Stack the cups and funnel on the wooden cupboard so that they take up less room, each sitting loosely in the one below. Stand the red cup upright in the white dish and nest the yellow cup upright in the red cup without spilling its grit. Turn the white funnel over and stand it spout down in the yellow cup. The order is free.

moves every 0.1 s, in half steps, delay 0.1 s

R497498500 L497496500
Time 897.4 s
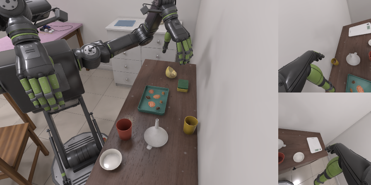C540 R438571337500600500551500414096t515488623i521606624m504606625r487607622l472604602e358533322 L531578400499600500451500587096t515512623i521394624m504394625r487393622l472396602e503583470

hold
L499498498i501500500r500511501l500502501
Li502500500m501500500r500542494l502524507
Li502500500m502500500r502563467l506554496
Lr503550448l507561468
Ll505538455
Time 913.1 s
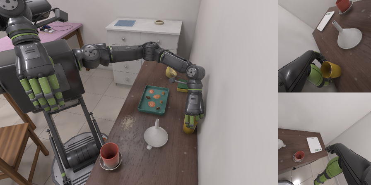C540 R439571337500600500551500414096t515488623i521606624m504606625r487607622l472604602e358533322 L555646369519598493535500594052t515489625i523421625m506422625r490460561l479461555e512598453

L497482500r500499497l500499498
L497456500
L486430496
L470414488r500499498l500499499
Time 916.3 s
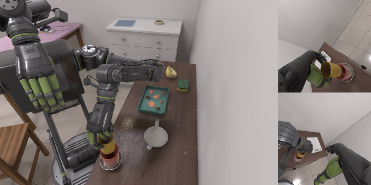C540 R439571337500600500551500414096t515488623i521606624m504606625r487607622l472604602e358533322 L465619331518598490550500587052t515489625i523421625m506422626r490458556l478458551e514602409

L498520501
L497542503
L497554503
L498558501
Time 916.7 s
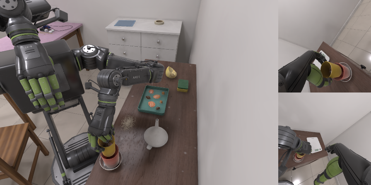C540 R439571337500600500551500414096t515488623i521606624m504606625r487607622l472604602e358533322 L465627332518598490550499587052t515489625i523421625m506422626r490458556l478458551e513606412

L498548501497502500500t499488499i500506500r500499500
L497536503
L497524503
L497516500t500491500i500504500m500505499
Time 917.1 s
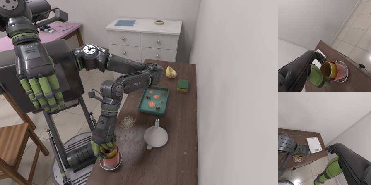C540 R439571337500600500551500414096t515488623i521606624m504606625r487607622l472604602e358533322 L465636332518598489550500586052t514489625i524422626m506422626r490457556l478458551e513610415

L497506500t500497500i500501500m500502500
Lt500501500i500499500m500499500
Lt501503500i500496500m500497500
Lt501504500i500495500m500495500
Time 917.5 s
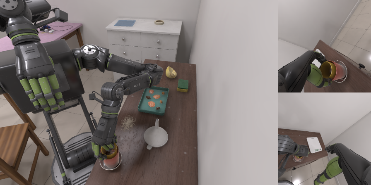C540 R439571337500600500551500414096t515488623i521606624m504606625r487607622l472604602e358533322 L465638332518598489550501586055t514491625i524421626m506421626r490457556l478458551e513611415

Lt500503500
Lt500500499i500497500m500495500r500501502l500501501
Lt500499500m500497500r500501504l501502505
Lt500498500l500501504
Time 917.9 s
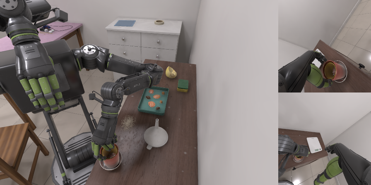C540 R439571337500600500551500414096t515488623i521606624m504606625r487607622l472604602e358533322 L465637332518598489550501586063t515493624i524416626m507415626r490458557l478459552e513611415

Lr500501506l500501503
Ll500500502
Lr500501505
Lr500500502l501500502
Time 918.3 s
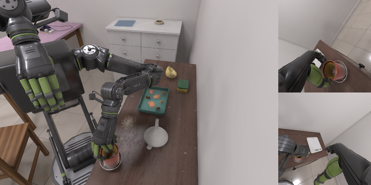C540 R439571337500600500551500414096t515488623i521606624m504606625r487607622l472604602e358533322 L465637332518598489550501586062t515492624i524415626m507414626r490459564l478460556e513611415

Lr500500502
Rr500499500 Ll500500502
Ri501500500m501500500r500480501l501492504 Ll500500502
Ri502500500m502500500r501448487l503463506
Ri502500500r502438457l507439486
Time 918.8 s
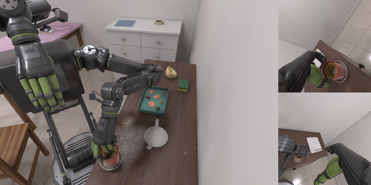C540 R439571337500600500551500414096t515488623i522605624m505606625r487593623l472599605e358533322 L465638332518598489550501586062t515492624i524415626m507414626r490459566l478460559e513611415

Rr502459447l506447460 Ll501501501
Rl504474456
Rr501499488
Rr501500498
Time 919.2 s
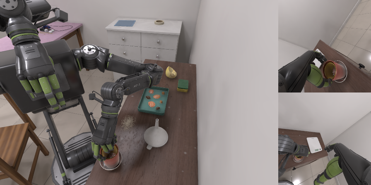C540 R439571337500600500551500414096t515488623i523606624m506606625r490540571l479538571e358533322 L465638332518598489550501586062t515492624i524415626m507414626r490460566l479461560e513611415

R497498500502500499500t500505501i500493501m500494500r500500497l500501495 L498494501t500494500i499505500m500506500
R505502493509502495500t500512501i500485501m500488500 L500474503500498500500t500488500i499511500m500512500
R513506484516506492500t500513501i501486501m500488500 L508452506501494502500i500511500m500512500
R521510475523508487500t500513500i501489500m500488500 L534454519501484504500t500497499i500501499m500502499l500500499
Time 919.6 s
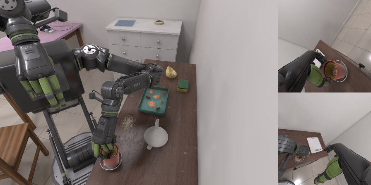C540 R439571337501600503550502413090t515493624i523597626m506600625r490540567l478539560e358534321 L466635332518598489550501587051t515486625i523420626m507420626r490460566l479461560e513610415

R527512473529510484500t500512500i500489500m500488500 L563468536502474509500t501493499i500503499m500504499r500500498l500499498
R529514472530510483500t500513500i500489500m501488500 L578482548503468510500t500501500m500502500r500501500l500499500
R529514472532510482500t500513500i500489500m501488500 L582492550502466509500t500497500i500505500m500505500r500500499l500500499
R530514470533512484500t500511500i500494500m500488500 L582496550502466509500t500500501i500502500m500501500r500500501l500500501
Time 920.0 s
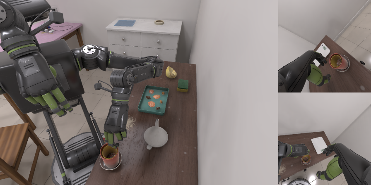C540 R446574332513597522545515412058t515510624i524582626m506584625r490540566l478539560e358540314 L478628339514599493534502594037t515479624i524426625m506427625r490460565l479461559e515605427

R529514469533512484500t500503500i500494500m500495500 L582496550503466510500t500496500m500502499
R529514469532512482500t500502500m500495500 L583494551503466510500t500499500m500499500
R527514470530510483500t500499500i500499500m500499500 L580494548502466509500
R529516472532510482500t500508499i499496499m500495499r500500499l501500499 L579494547502468509500t500501500
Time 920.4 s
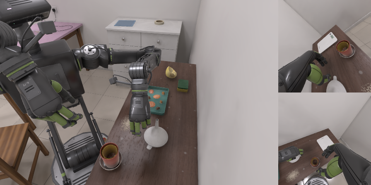C540 R454577326527586544540531414040t515518624i524573626m506574625r490540566l478539560e358549307 L496628350507600498509502600034t515477624i524428625m506429625r490460566l479461560e514599445

R530516473532510482500t500503500i500499500m500499500l501500500 L572496544502470509500t500501500
R529516472530512483500t500508499i500495499m500495499l500500499 L555496535502476506500
R529516472530512483500t500499500i500501500m500501500l500500501 L537496524501484504500
R529516472532510482500l500500501 L516498510
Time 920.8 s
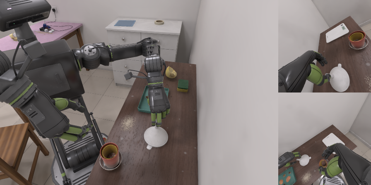C540 R462581319543566561538548421030t515525624i524570625m506570625r490540566l479539559e358562301 L512627359500600500485500599035t515478624i524428625m507428625r490460566l479461560e510593458

R529518472532510482500l501500500
R527518473533512484500
R528516474533512484500e507542489 L496496501
R529516476530510483500
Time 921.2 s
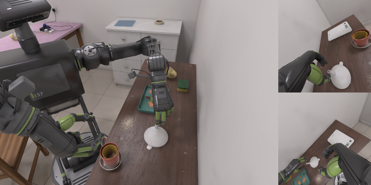C540 R469583314554547570539560430035t515522624i523572625m506572625r490540566l479539560e359570298 L514628360499600500483500599035t515478624i524428625m507428625r490460566l479461560e510593458

R526516479529510484500
R520512484521508488500
R512506490514506491500
R503502495
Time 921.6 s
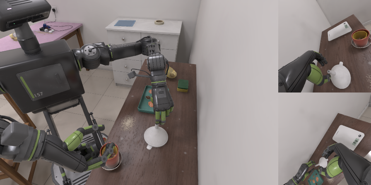C540 R476586309563524574542570442035t515522624i523572625m506572625r490540566l479539559e361580297 L514627360500600500483500599035t515478624i524428625m507428625r490460566l479461560e510593458

hold
R497498500502500499500
hold
R497498503500500500500
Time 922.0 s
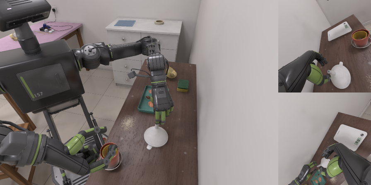C540 R477586308564521574542570443035t515522624i523572625m506572625r490540566l479539559e361581296 L514627360500600500483500599035t515478624i524428625m507428625r490460566l479461560e510593458

R497498503
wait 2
R496496501
R494496502
hold
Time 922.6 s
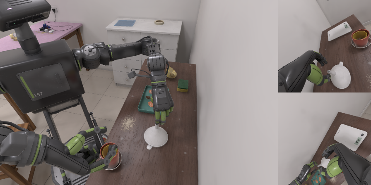C540 R477586308564521574542571443035t515522624i523572625m506572625r490540566l479539559e360581296 L514627360500600500483500599035t515478624i524428625m507428625r490460566l479461560e510593458

hold
hold
L502516506500498500500
L504536512
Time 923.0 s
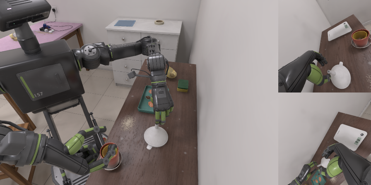C540 R476586308564521574542571443035t515522624i523572625m506572625r490540566l479539559e360580296 L514628360500600500483500599035t515478624i524428625m507428625r490460566l479461560e510593458

L502550509
L498552504499500498500
L497544500
L498534501
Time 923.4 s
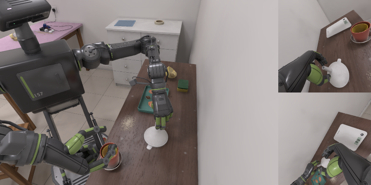C540 R476586308564521574542571443035t515522624i523572625m506572625r490540566l479539559e360580296 L515640361500600500482500598035t515479624i524428625m507428625r490460566l479461560e509592461

L498516501
L497504503
hold
Lt500495500i500504500m500505500
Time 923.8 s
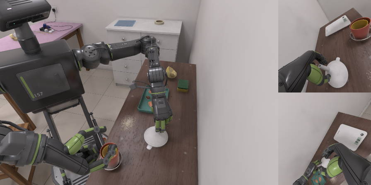C540 R476586308564521574542571443035t515522624i523572625m506572625r490540566l479539559e360581296 L515643362500600500482500598035t515479624i524428625m507428625r490460566l479461560e509592461

L497496500
Lm500505500
Lt500496500i500504500m500505500
Lt500496500m500505500
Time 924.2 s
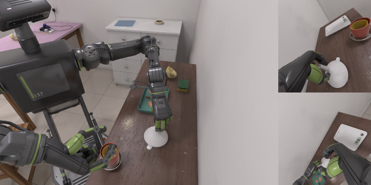C540 R476586308564521574542571443035t515522624i523572625m506572625r490540566l479539559e360581296 L515642361500600500482500598025t515473624i524433625m506434625r490460566l479461560e509592461

Lt500496500i500504500m500505500
Lt500496500i500504500m500505500
Lt500496500i500504500m500505500
Lt500496500i500504500m500505500
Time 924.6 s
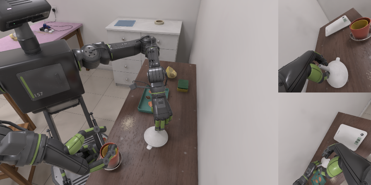C540 R476586308564521574542571443035t515522624i523572625m506572625r490540566l479539559e360581296 L515642361500600500482500598015t515469624i524437625m506440625r490460566l479461560e509592461

Lt500496500i500504500m500505500
Lt500497499i500501500m500502499
Lt501491497i499503499m499504498r500500498l500500499
Lt501484494i499505497m499506496r500500497l501500497
Lt501483494i499507497m499507496
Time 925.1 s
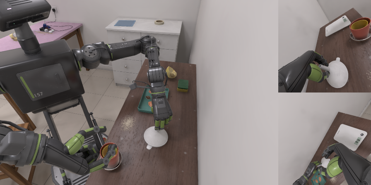C540 R476586308564521574542571443035t515522624i523572625m506572625r490540566l479539559e360581296 L515642361500600500482500598011t516467624i524439625m506443625r490460565l479461559e509592461

L497494500i499509497m500507497r500500497l501500497
L497474500i498510497r500500497
L498454501l500500498
L498452501m500505498r500500497l500500498
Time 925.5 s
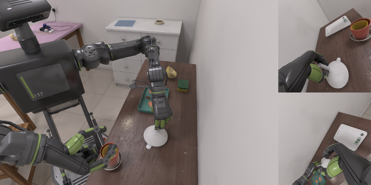C540 R476586308564521574542571443035t515522624i523572625m506572625r490540566l479539559e360581296 L515640361500600500482500598008t515465623i524439625m506445624r490460562l479460556e509592461

L497458500
L497476500i498511497m500501500r500499497l500499498
hold
hold
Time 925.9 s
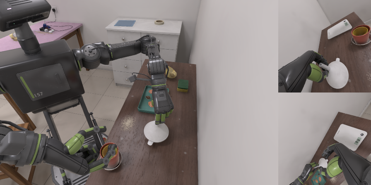C540 R476586308564521574542571443035t515522624i523572625m506572625r490540566l479539559e360581296 L515632361500600500482500598006t514464623i524438625m506447624r490460559l479460553e509592461

L496496501t503486496i498513496m500503499r500499498l500499498
hold
L495490497497494505500
L495484494494486512500t504486495r499498499
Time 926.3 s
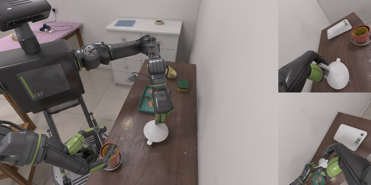C540 R476586308564521574542571443035t515522624i523572625m506572625r490540566l479539559e360581296 L515632361500600500482500598006t514464623i524438626m506447624r490459556l478459551e509592461

L494478489491478518500
L493474488488474520500
L490472488485474523500
L490472488485474523500
